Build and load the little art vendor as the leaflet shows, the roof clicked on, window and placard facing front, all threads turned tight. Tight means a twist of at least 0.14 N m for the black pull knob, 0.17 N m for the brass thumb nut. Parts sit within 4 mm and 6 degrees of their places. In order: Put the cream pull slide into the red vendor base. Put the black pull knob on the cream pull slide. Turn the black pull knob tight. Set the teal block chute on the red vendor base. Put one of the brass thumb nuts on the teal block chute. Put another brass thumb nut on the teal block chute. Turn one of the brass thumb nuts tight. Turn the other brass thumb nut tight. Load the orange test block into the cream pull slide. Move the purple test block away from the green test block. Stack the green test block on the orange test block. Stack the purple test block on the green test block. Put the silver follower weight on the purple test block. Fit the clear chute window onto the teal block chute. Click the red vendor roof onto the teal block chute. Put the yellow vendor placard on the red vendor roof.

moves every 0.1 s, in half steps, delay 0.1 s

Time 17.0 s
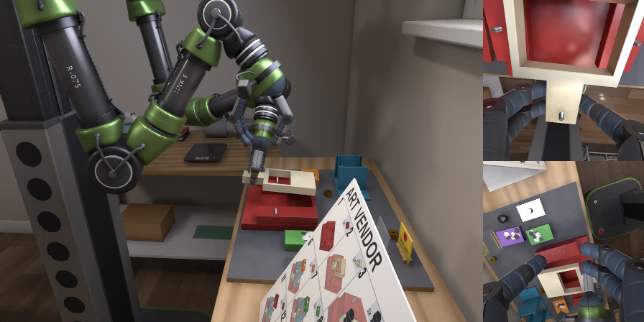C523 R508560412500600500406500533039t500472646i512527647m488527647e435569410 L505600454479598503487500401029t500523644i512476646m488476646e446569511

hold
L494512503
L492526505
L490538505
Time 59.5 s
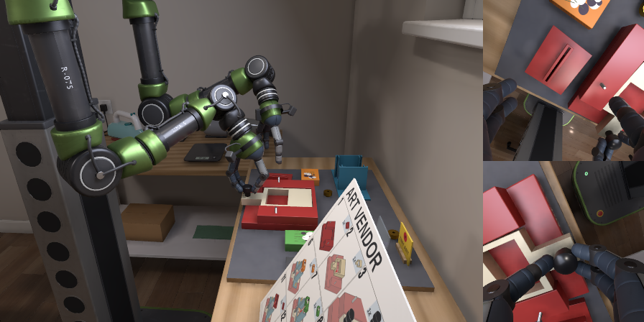C523 R500609457500600500411500546019t500482644i512517646m488518646e420570409 L518598490500600500530500404105t500562645i512440647m488439646e432570518

R500498502500548500500i500482494
R500498500500566500500
R500498500500572498500m500484494
R502498502500554498500i500484494m500483494
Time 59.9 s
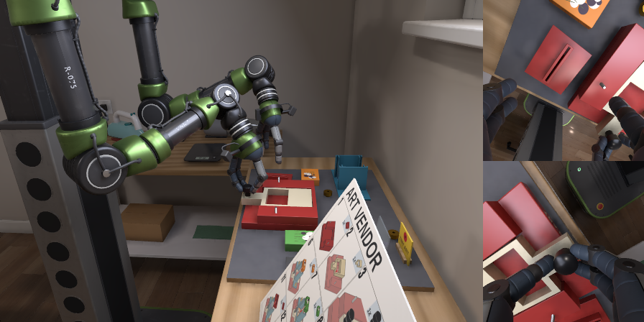C523 R500609456499600500424500565017t500483644i512515646m488518646e423570412 L518598490500600500530500404105t500562645i512440647m488439646e432570518

hold
R506498505500512500500i500487495m500481493
hold
R506498505
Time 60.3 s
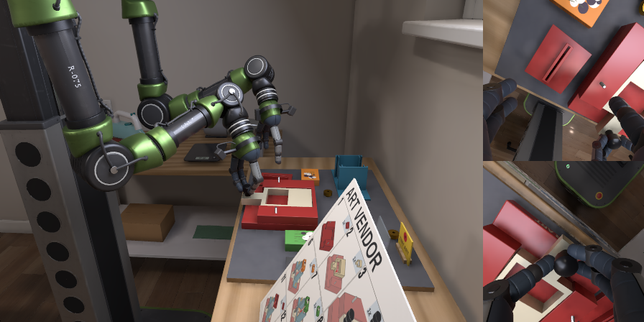C523 R499609456500600500441500581016t500483643i512513645m488519646e426570414 L518598490500600500530500404105t500562645i512440647m488439646e432570518

Rt500514495i500491496m500485495 L502500500
Rt500505499i500497499m500495499 L514498499500504500500
Rt500499500i500501500m500501500 L532496499500508500500
Rt500498500i500502500m500502500 L567492496500514500500
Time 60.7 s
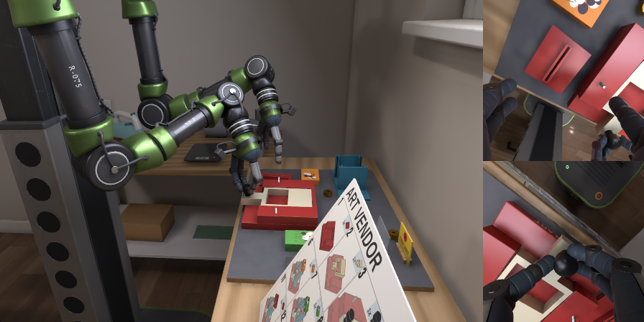C523 R499609456500600500441500581017t500482644i512513646m488520646e426570415 L519598490500600500528500404105t500562645i512440647m488439646e434570518

Rt500497500i500504500m500503500 L597488495500518500500
Rt500496500i500505500m500504500 L623484493500524500500
R506496505t500494501i500511501m500504500 L637482490500528500500
R504482504i500513501m500502500 L641480490500530500500
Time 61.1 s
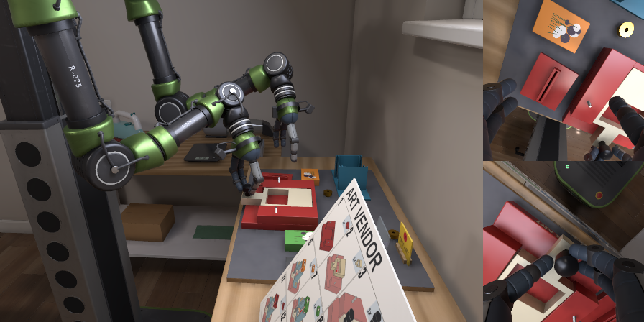C523 R500609456500600500442500581023t500480644i512515645m488523647e426570415 L533596489500600500519500402105t500562645i512440647m488439646e449569516

R500466500i500511500 L643478491500530500500
R493438487t500498501i500505500 L642476488500528498500
R489422467i500499500 L638480488500528498500
R483436424500502500500 L621496489500524498500
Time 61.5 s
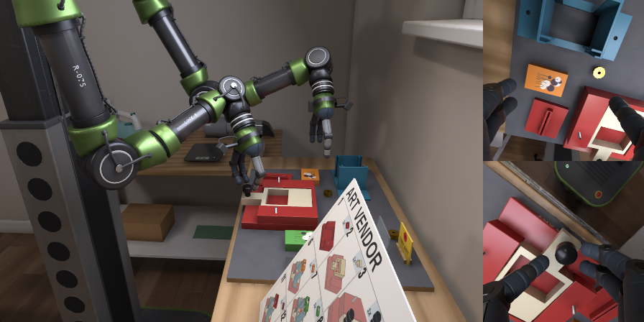C523 R501604456500600500442500581035t500475645i512528646m488525647e427569415 L558593487499600500502500400105t500562645i512440647m488439646e475560513

R476468385500504500500 L599516491500520498500
R473494357 L561532493500512498500
R469504351500504500500 L526536496
R469504355500504500500 L504526498500502498500
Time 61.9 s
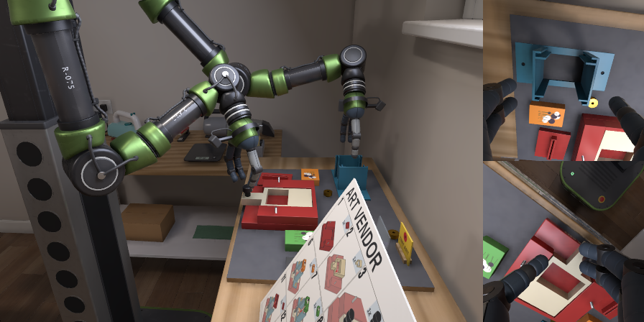C523 R497597436500600501443499582035t500474646i512526646m488525647e416570406 L578596486499600500488500401105t500562645i512440647m488439646e494547512

R470504365498504500500 L496512502
R477504394498504500500
R486504427
R493502461
